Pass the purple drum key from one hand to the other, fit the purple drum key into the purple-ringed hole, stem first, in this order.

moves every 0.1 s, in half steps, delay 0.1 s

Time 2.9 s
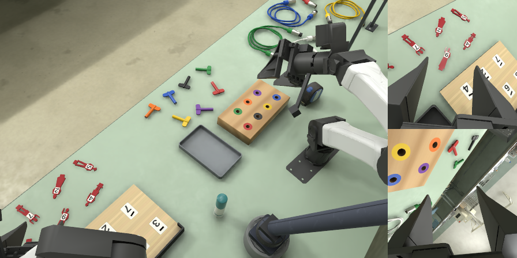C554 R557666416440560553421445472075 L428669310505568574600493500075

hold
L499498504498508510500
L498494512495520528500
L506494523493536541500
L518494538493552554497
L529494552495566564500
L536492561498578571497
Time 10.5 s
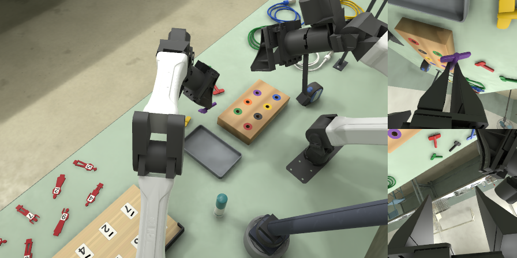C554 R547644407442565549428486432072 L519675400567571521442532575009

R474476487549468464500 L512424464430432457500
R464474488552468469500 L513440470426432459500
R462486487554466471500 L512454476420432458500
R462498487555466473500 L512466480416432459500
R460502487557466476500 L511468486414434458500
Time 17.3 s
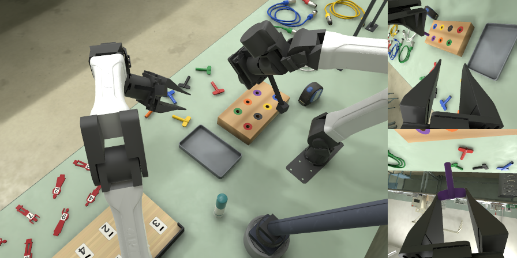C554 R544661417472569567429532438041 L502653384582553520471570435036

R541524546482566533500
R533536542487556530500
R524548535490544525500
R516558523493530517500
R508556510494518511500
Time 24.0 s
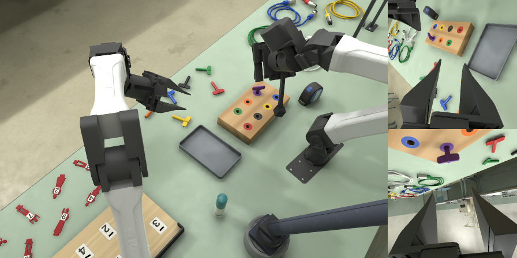C554 R558665420488569571404510475060 L502653383582553520471570435036

hold
hold
hold
hold
hold
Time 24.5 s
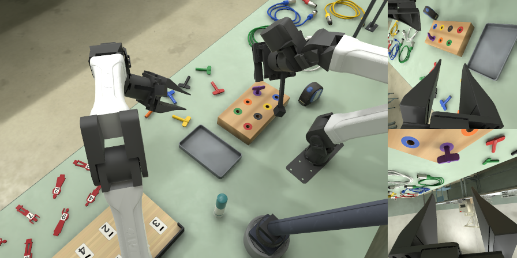C554 R558665420488569571404510475060 L502653383582553520471570435036

done
